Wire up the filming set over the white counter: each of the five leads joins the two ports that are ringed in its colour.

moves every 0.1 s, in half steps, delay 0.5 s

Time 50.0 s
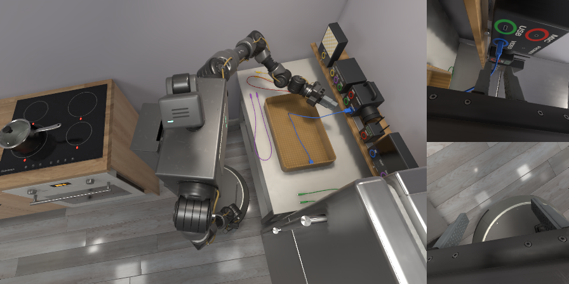C564 R482869271470588463405476521110e462760260 L624737404575502434500400498023e528700477

hold
hold
hold
hold
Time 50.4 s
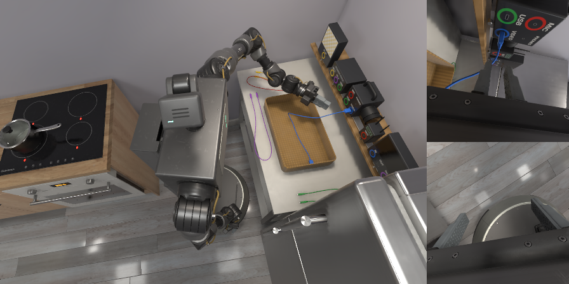C564 R483869271469588463405476521110e462760260 L619738405575502434500400498023e525698479

L480500471512510496512
L459498445526522492500
L439496419537532490500
L430498411542538488500
L427502404546540486500
L431504409544540485500e529468494
L437510415545540483500
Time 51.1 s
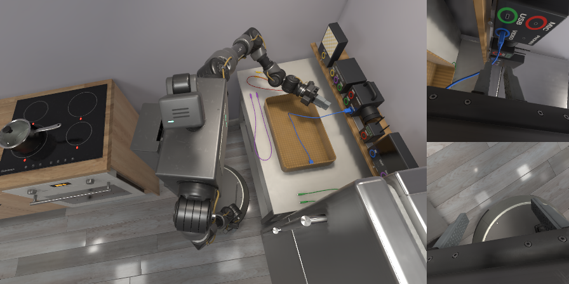C564 R483869271469588463405476521110e462760260 L618738404574503433500400496023e525698479

L446516423545540480500
L457524432544540478500
L465530439543540475500
L476538448541540471500
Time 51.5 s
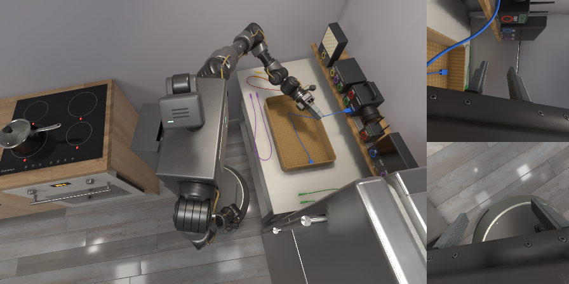C564 R482869271469588463405476521110e462760260 L605738387557517420488405471035e526693481

L483544455539538470500
L497550466538538469500e555494456
L506558475537538466500e555494452
L518570485533538461500e548504452
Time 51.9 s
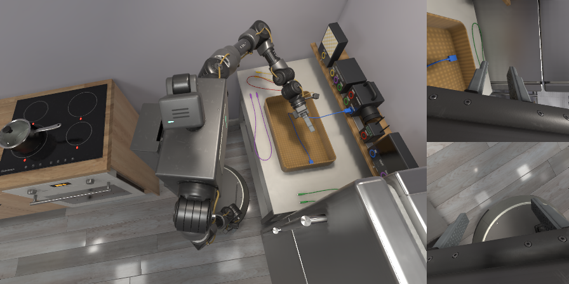C564 R483869271469588463405476521110e462760260 L594741371539536415465420450035e534689477

L530578493531536460500
L541584502528536458500
L545586506525536459500
L543580510523532462500
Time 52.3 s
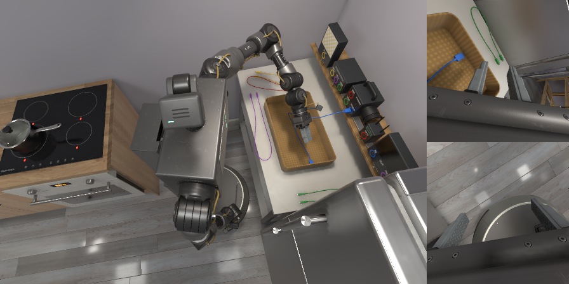C564 R483869271470588463405476521110e462760260 L591750362525554419434448445035e547687467

L535564507518526471500
L521538504511514481500
hold
L502502501501500498500
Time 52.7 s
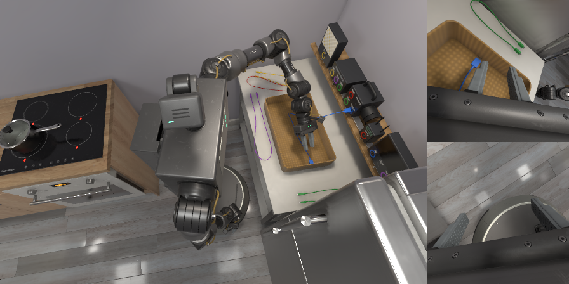C564 R482869271470588463405476521110e462760260 L597766361521563426412480458035e554691458

L499498502
hold
hold
L505520480500502500500e513510475
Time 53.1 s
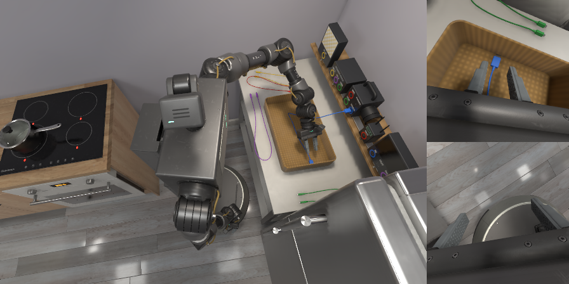C564 R483869271469588463405476521110e462760260 L603777362522567429404500471035e557694453

L509540461500504500500e521524454
L510552452
L509550461500502500500
L507542474
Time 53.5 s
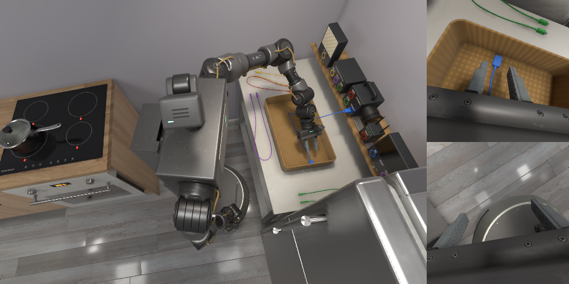C564 R482869271469588463405476521110e462760260 L603777362522567429404500471035e557694453

L502534485
L501528491
L500526496
L502518497
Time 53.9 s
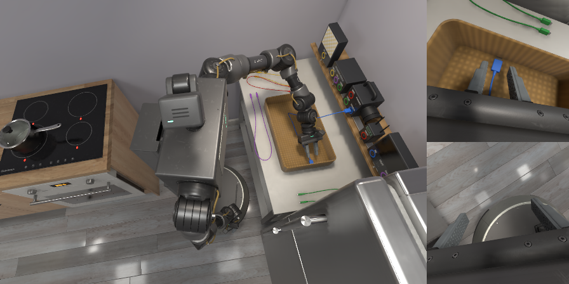C564 R483869271469588463405476521110e462760260 L605784355520567429404500472035e560700444

hold
hold
L499502502500500500465
hold
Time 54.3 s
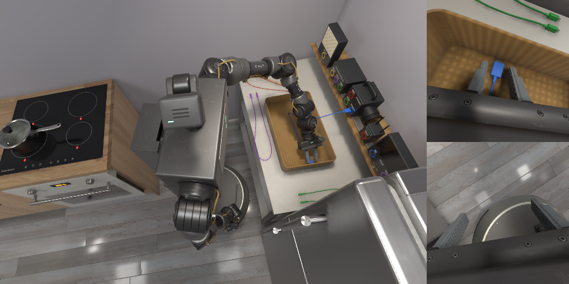C564 R482869271470588463405476521110e462760260 L606790352520567428404500473035e561704441

hold
hold
hold
hold
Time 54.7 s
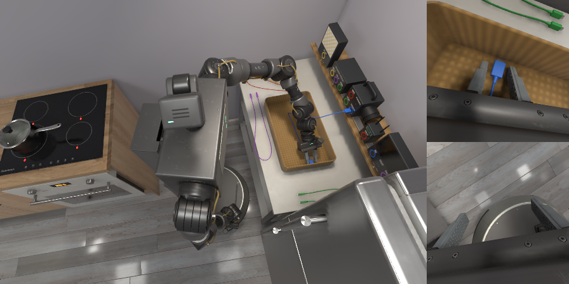C564 R482869271470588463405476521110e462760260 L606792352520567428404500473035e560705439

hold
hold
hold
L500468500
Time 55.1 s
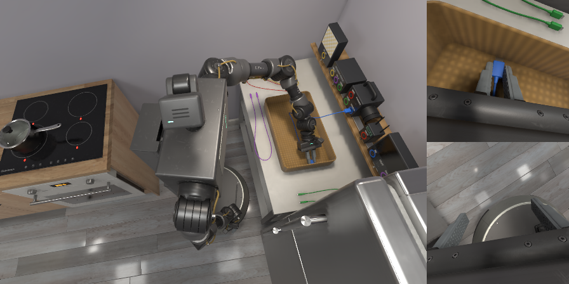C564 R482869271470588463405476521110e462760260 L606792352520567428404500473019e560705440

L503434499e509454524
L515398495501490494500e507440535
L526386492500478488500e505442534
L542382485498462480500e500458528
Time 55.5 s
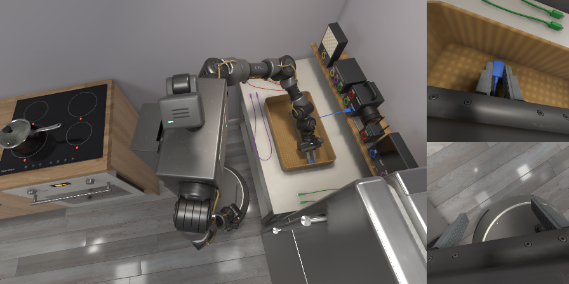C564 R483869271470588463405476521110e462760260 L606792352520567428404500473019e560705440

L555388482495452474500e501476514
L560394482497446470500e505488499
L561392484497444470500e513492482
L561388484497442470500e521492466
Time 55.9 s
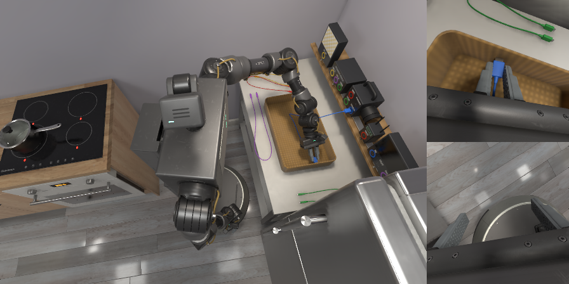C564 R483869271469588463405476521110e462760260 L608776352527567431406504466019e561696445

L558392486496442472500e526494453
L555396487492442474500e530498439
L550400486490442478500
L547402484486440484500
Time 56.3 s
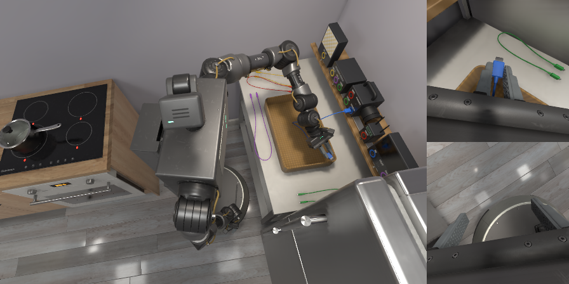C564 R483869271469588463405476521110e462760260 L620754348561557445425518437019e563692446

L541408483482440491500
L531426484478444501500
L518448485479450511500
L506472487478456524500
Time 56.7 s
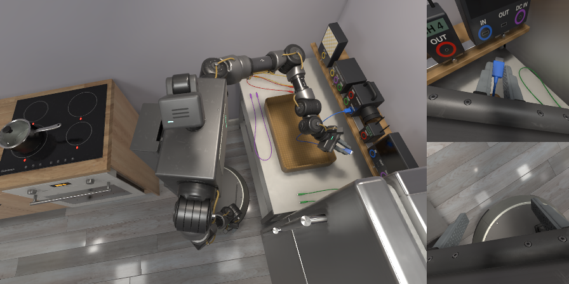C564 R483869271470588463405476521110e462760260 L629736346584544467454525415019e566691439

L494494487480460537500
L485512486481468542500
L482516487483476539500
L486514492489486526500
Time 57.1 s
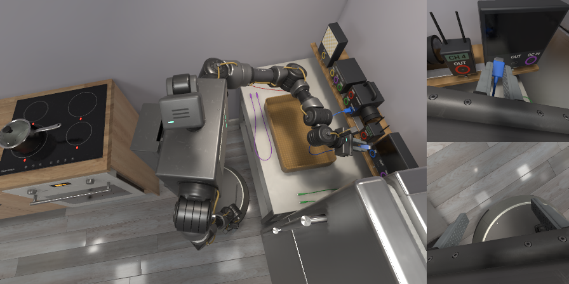C564 R483869271469588463405476521110e462760260 L636720343592539496490515402019e569701422

L494510499494494513500
L499504502
hold
hold
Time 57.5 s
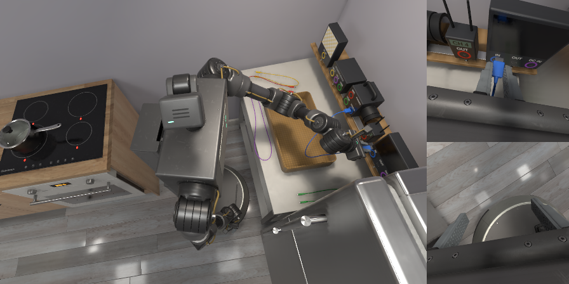C564 R482869271469588463405476521110e462760260 L635718340579560511512501401019e563719398

hold
hold
hold
hold
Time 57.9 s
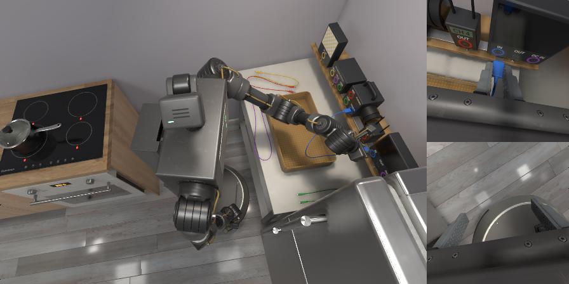C564 R483869271469588463405476521110e462760260 L634719340573567512517499401019e560721390

hold
hold
L511524502
L522548502
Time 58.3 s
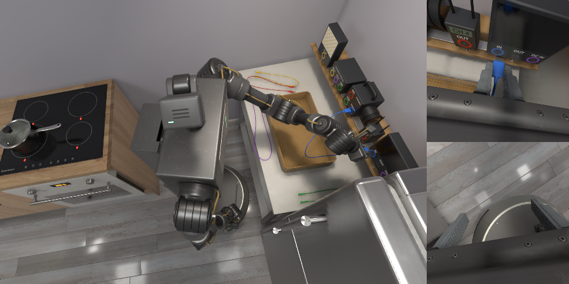C564 R483869271469588463405476521110e462760260 L634719340573567512517499401019e560721390

L532568505
L536572506
L535564505
L530544504
L526522504
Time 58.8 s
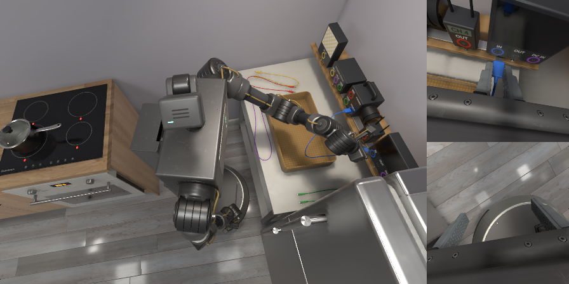C564 R482869271470588463405476521110e462760260 L635722340573567512517499401019e560721391

L521508504
L518500501
L515498502
L515498502
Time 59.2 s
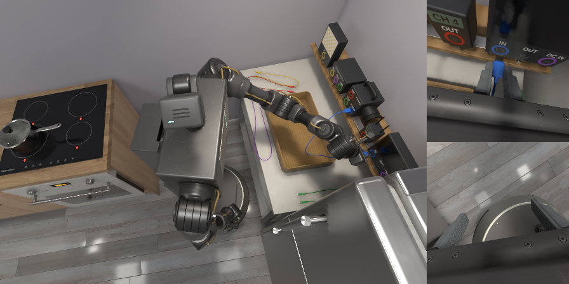C564 R483869271469588463405476521110e462760260 L642735341573567512517499401019e561720396

L520498503
L526498504
L530498504
L528498503499498502500
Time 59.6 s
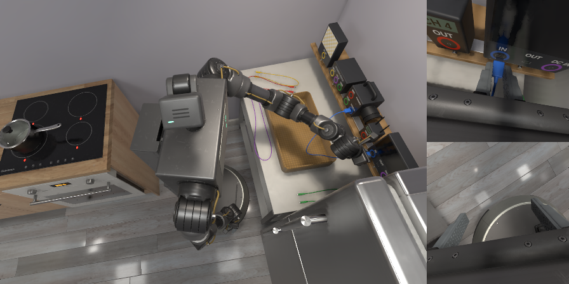C564 R483869271469588463405476521110e462760260 L646737342573567512517499401019e562719396

L524498503498498503500
L520498503499496495500
L520500503500496484500
L520500503501502487500
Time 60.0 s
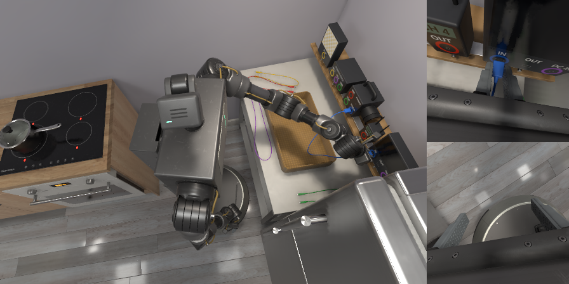C564 R482869271470588463405476521110e462760260 L648737342572568512517499401019e563717394

L518500504498508496500
L511498502
L503498499499500497500
L500500500
